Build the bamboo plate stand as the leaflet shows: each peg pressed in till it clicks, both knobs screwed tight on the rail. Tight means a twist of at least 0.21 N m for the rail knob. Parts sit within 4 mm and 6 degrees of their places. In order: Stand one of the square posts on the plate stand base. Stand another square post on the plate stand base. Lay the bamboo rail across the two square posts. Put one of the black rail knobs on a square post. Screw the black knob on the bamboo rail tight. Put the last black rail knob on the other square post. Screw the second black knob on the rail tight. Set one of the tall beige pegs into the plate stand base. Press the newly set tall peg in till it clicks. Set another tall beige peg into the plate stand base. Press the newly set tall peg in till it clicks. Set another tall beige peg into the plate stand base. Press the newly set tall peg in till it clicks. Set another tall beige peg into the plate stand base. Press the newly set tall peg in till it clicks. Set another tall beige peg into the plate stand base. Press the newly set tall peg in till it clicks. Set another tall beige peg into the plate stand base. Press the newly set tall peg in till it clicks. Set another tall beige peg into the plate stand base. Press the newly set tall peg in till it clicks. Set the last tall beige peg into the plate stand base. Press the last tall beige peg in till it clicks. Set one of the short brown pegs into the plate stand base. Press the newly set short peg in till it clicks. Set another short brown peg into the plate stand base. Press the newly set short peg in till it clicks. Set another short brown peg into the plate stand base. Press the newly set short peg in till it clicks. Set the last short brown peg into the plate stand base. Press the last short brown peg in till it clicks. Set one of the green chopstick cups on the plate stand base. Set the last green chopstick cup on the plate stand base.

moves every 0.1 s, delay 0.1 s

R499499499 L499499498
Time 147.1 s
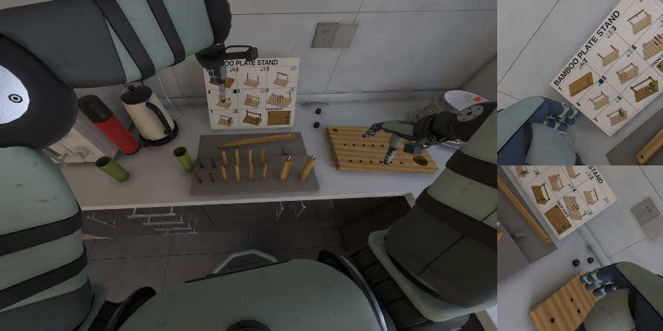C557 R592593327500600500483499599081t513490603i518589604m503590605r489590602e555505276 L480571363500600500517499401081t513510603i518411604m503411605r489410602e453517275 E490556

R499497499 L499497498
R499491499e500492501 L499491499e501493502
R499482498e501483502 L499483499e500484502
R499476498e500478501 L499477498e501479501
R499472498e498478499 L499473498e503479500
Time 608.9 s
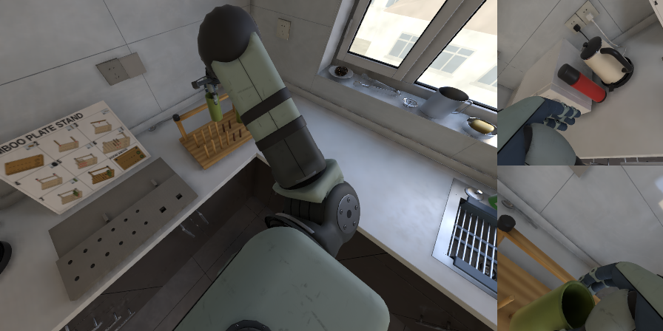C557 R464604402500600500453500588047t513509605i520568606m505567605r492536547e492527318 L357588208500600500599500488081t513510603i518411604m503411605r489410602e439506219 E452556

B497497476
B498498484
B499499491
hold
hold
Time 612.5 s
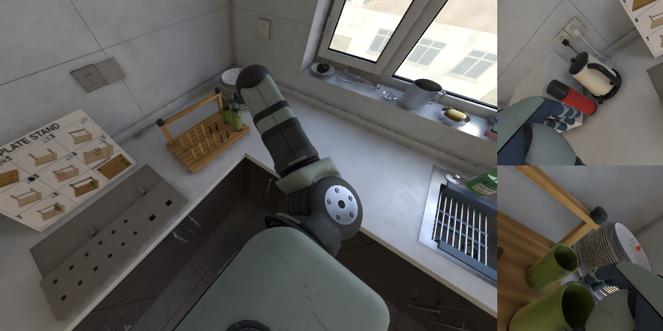C557 R485639424498600498471501596048t512507605i520568605m506567605r492536548e504556341 L357588208500600500599500488081t513510603i518411604m503411605r489410602e440506220 E452556

R500502498
R501502499t502509499
R501502499
R500503498
R500504498
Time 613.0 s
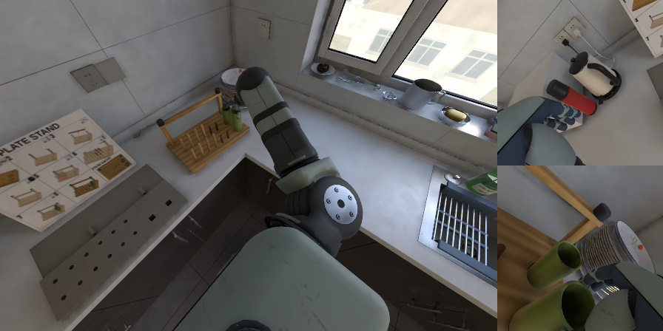C557 R485641424498600499471501596048t513507604i520568605m506567605r492536548e504557341 L357588208500600500599500488081t513510603i518411604m503411605r489410602e440506220 E452556

R500504498
R501502499
hold
Rt499508500
hold
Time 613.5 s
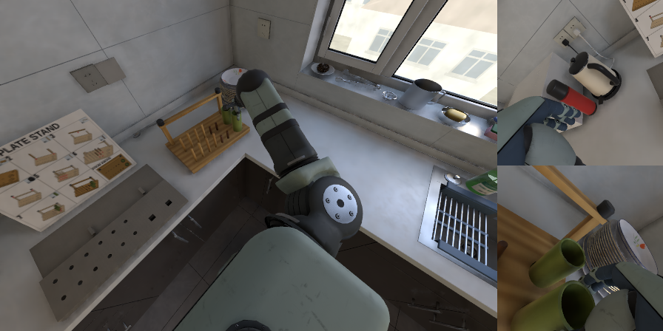C557 R485643424498600499471501596048t514507604i520568605m506567605r492536548e504559341 L357588208500600500599500488081t513510603i518411604m503411605r489410602e440506220 E452556

R500499498
R500502498
R500506498
R501507499
R501507499
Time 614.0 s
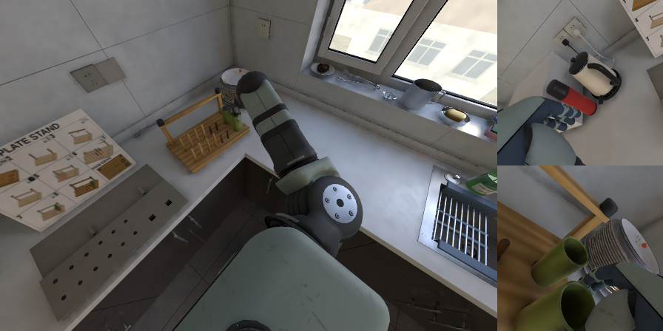C557 R485645424498600499471501596048t513507604i520568605m506567605r492536548e504560342 L357588208500600500599500488081t513510603i518411604m503411605r489410602e440506220 E452556

R500505499
R500504498
hold
hold
hold
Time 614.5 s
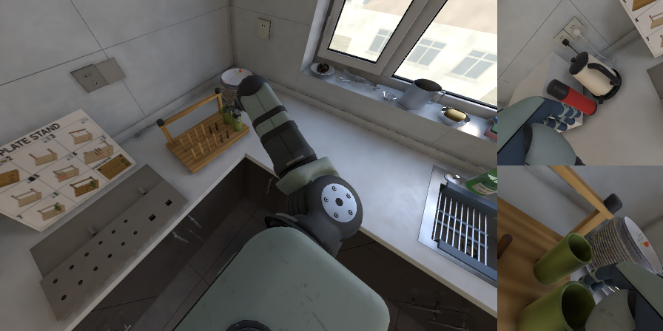C557 R485647425498600499471500596048t512507604i520568605m506567605r492536548e504562342 L357588208500600500599500488081t513510603i518411604m503411605r489410602e440506220 E452556

hold
Rt500505500i500498500m500498500
Rt500501500i500501500m500500501
Rt500499500m500501500
Ri500501500
Rt500499500i500501500m500501499
Rt500499500i500502500m500502500
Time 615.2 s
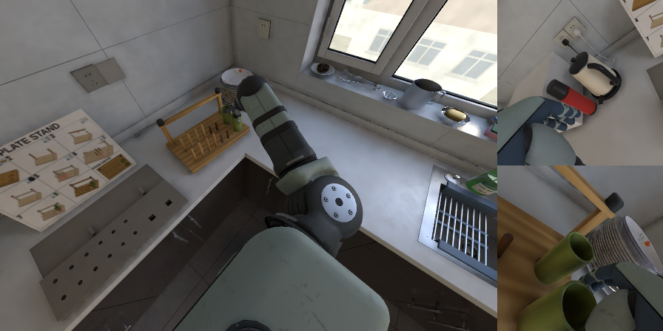C557 R485648424498600499471501596051t512505604i520569605m506568605r492536548e504562342 L357588208500600500599500488081t513510603i518411604m503411605r489410602e440506220 E452556

Rt500495500i500505500m500505500
Rt500493500i500509500m500510500r500499504
Rt500493500i500509500m500511500r500498505
Rr500498505
Rt500499500i500503500r500499504
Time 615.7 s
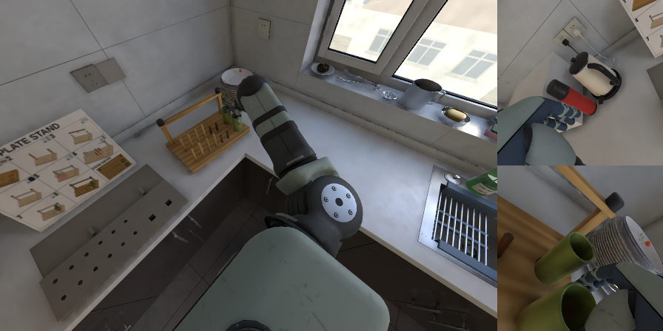C557 R485648424498600499471501596067t512498604i520578606m506577605r492534551e504562342 L357588208500600500599500488081t513510603i518411604m503411605r489410602e440506220 E452556

Rt500501500r500500503
hold
hold
R500492499
R500484499
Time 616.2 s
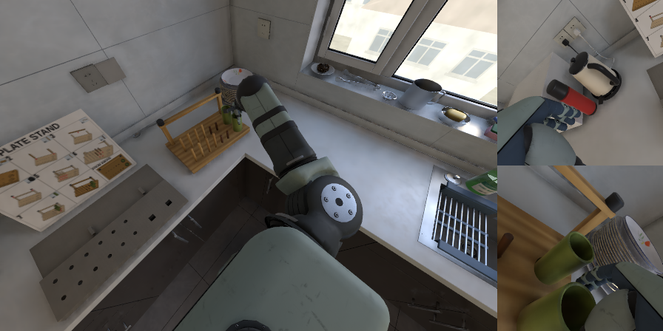C557 R485648424498600498471501596070t512498604i520581606m506581605r492534555e504562342 L357588208500600500599500488081t513510603i518411604m503411605r489410602e440506220 E452556

R500477498
R501471497
R503465492
R504460486
R507459479e494462481
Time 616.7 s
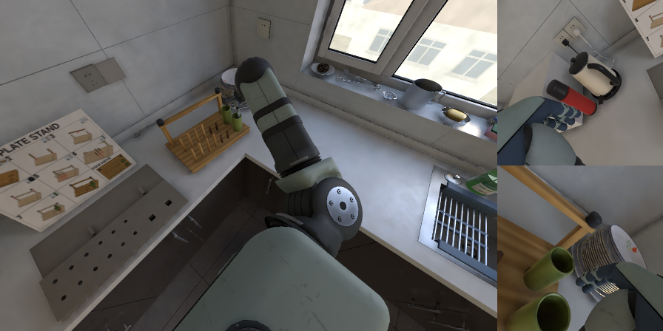C557 R486633422497600499471500596070t512498604i520581606m506581605r492534555e504551339 L357588208500600500599500488081t513510603i518411604m503411605r489410602e440506220 E452556

R508460474
R509462471
R510465469
R510471470
R509477474
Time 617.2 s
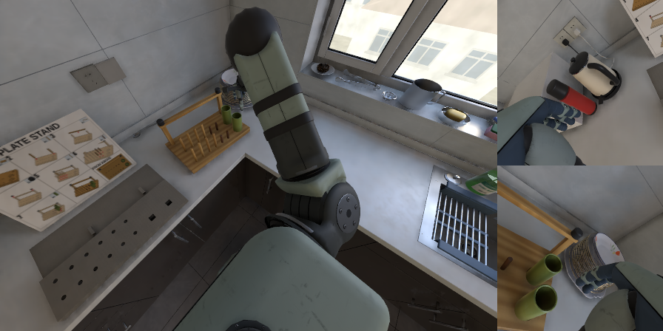C557 R490613408497600499471500596070t512498604i520581606m506581605r492534555e502530327 L357588208500600500599500488081t513510603i518411604m503411605r489410602e440506220 E452556

R506488480
R504497486
R503501493500500499500
hold
hold
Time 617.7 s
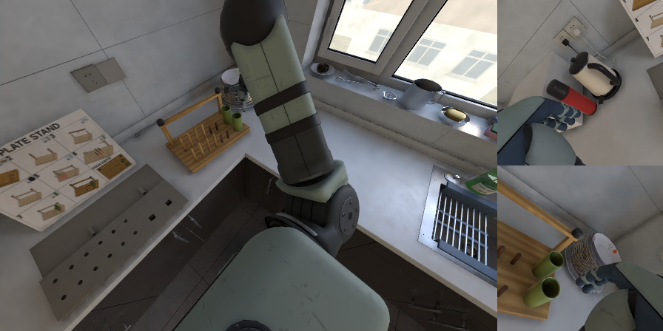C557 R493609400498600499471500596070t512498604i520581606m506581605r492534555e502522319 L357588208500600500599500488081t513510603i518411604m503411605r489410602e440506220 E452556

hold
hold
hold
R500499499
hold
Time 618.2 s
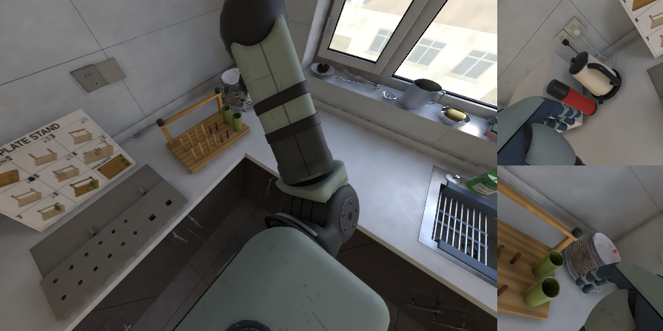C557 R493609400498600499471500596070t512498604i520581606m506581605r492534555e502522319 L357588208500600500599500488081t513510603i518411604m503411605r489410602e440506220 E452556

hold
hold
hold
hold
hold
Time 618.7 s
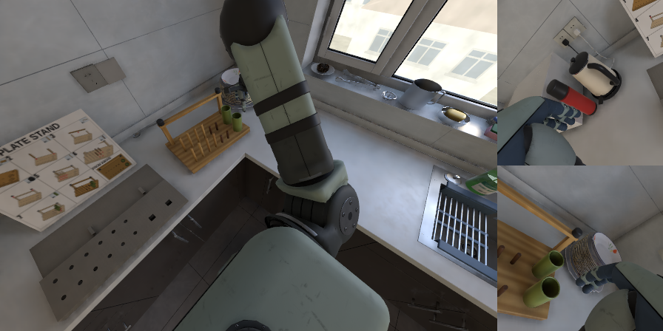C557 R492609400498600499471501596070t512498604i520581606m506581605r492534555e502522319 L357588208500600500599500488081t513510603i518411604m503411605r489410602e440506220 E452556

done
